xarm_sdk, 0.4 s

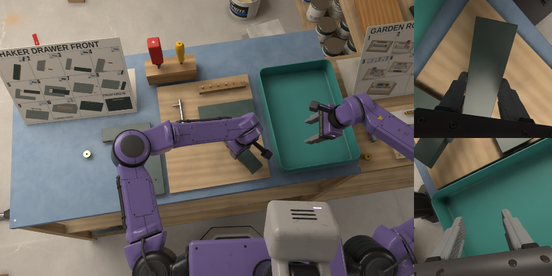R 474 -225 1003, 5 37 -93, 99 -14 0, 60. L 440 2 935, 0 1 -100, -60 80 1, 49. Base. Camera 86 125 2066, 33 -1 -94, -4 -100 0
right.set_servo_cartesian([474.1, -225.0, 1002.8, 180.0, -21.8, 82.1])
right.set_gripper_position(543)
left.set_servo_cartesian([439.9, 1.7, 935.1, 179.6, 0.0, -142.8])
left.set_gripper_position(447)
base.move(0.0, 0.0, 0.0)

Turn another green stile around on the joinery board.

right.set_servo_cartesian([473.9, -225.0, 1003.0, 180.0, -21.8, 82.1])
left.set_servo_cartesian([443.7, -43.7, 900.5, 180.1, -0.2, -172.9])
left.set_gripper_position(357)
